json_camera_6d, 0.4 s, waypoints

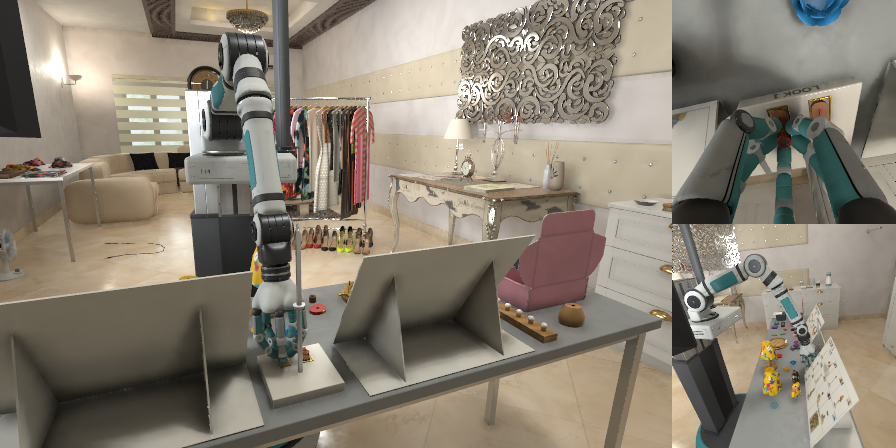R -111 261 802, 7 100 7, 70 0 -71, 21, tips 0 -18 145, 15 -4 147, 9 14 147, -12 17 147, -15 -4 146. Base. Camera 493, 1 -97 -24
{"arm": {"position": [-0.111, 0.261, 0.802], "rotation": [0.706, -0.099, 0.701, 0.705, -0.001, -0.709], "gripper": 0.021, "thumb": [0.000, -0.018, 0.145], "index": [0.015, -0.004, 0.147], "middle": [0.009, 0.014, 0.147], "ring": [-0.012, 0.017, 0.147], "little": [-0.015, -0.004, 0.146]}, "base": [0.000, 0.000, 0.000]}

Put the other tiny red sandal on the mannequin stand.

{"arm": {"position": [-0.112, 0.262, 0.804], "rotation": [0.705, -0.101, 0.702, 0.705, -0.004, -0.709], "gripper": 0.006, "thumb": [0.000, -0.016, 0.145], "index": [0.009, -0.006, 0.145], "middle": [0.004, 0.010, 0.145], "ring": [-0.009, 0.012, 0.145], "little": [-0.010, -0.002, 0.143]}, "base": [0.000, 0.000, 0.000]}
